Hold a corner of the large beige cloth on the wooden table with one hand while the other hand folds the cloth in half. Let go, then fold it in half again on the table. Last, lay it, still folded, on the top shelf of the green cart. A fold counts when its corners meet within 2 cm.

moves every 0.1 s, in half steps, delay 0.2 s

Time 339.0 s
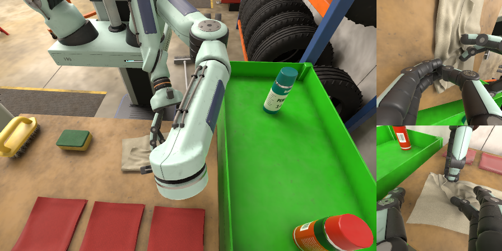C554 R483630332528557423406499465134t500408676i515591678m485538678e438528444 L482632310490590542481457588000t500504674i515498677m485496676e506566368

R500502504
R499502508
R498502510
R497502512
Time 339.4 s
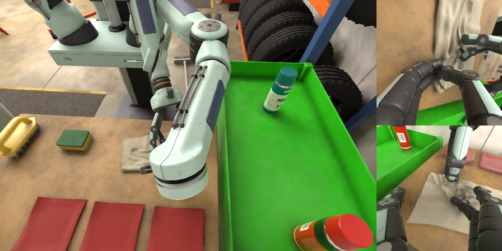C554 R483630333528557423406499465134t500408676i515591678m485539678e438527443 L482632310490590542481457588000t500504674i515498677m485496676e506566368

R499502513
R499502513
R498502514
R498502514
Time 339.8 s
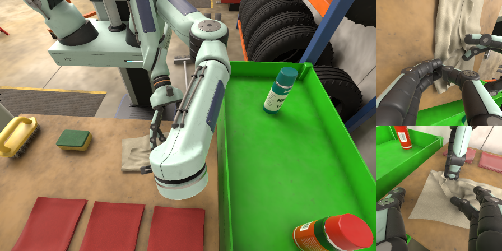C554 R483630335528557423406499465134t500408676i515591678m485539678e438526445 L482632310490590542481457588000t500504674i515498677m485496676e506566368

R498502514
R497504512
R497504512
R498504510
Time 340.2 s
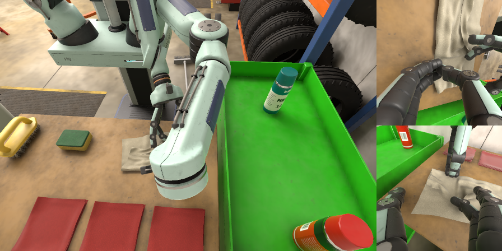C554 R483630338529557423406499465134t500408676i515591678m485539678e438525447 L482632310490590542481457588000t500504674i515498677m485497676e506566368

R499504506
Rm500499501
hold
R499504502m500498501
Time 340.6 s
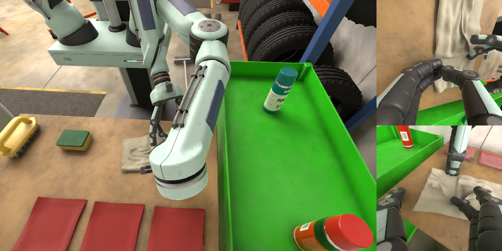C554 R482630339529557423406499465134t500408676i515591678m485539678e438525448 L482632310490590542481457588000t500504674i515498677m485497676e506566368

R499504502
Rm500498499
hold
Rm500498498
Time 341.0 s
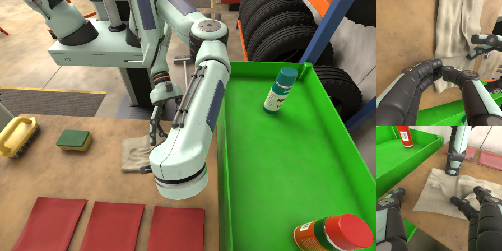C554 R482630340528557423406499465134t500408676i515591678m485539679e438525448 L482632310490590542481457588000t500504674i515498677m485497676e506566368

Rm500498498
Rm500499498
Rm500501500
Rm500501501
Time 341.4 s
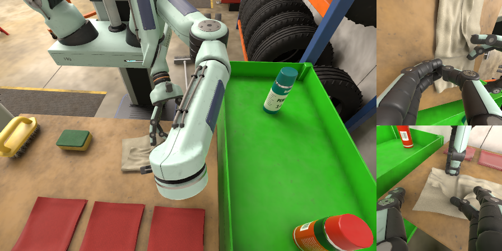C554 R482630340528557423406499465134t500408676i515591678m485538677e438525448 L482632310490590542481457588000t500504674i515498677m485497676e506566368

hold
Rm500501501
Rm500501502
hold
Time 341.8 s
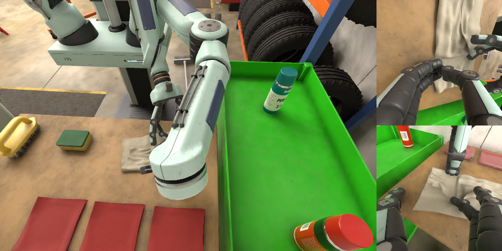C554 R482630340528557423406499465134t500408676i515591678m485538677e438525448 L482632310490590542481457588000t500504674i515498677m485496676e506566368

Rm500501503
Rm500502502
Rm500502501
Rm500502499
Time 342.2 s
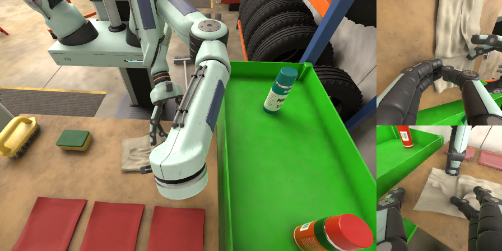C554 R482630340528557423406499465134t500408676i515591678m485538679e438525449 L482632310490590542481457588000t500504674i515498677m485496676e506566368

Rm500503497
Rm500504497
Rm500503497
Rm500501500
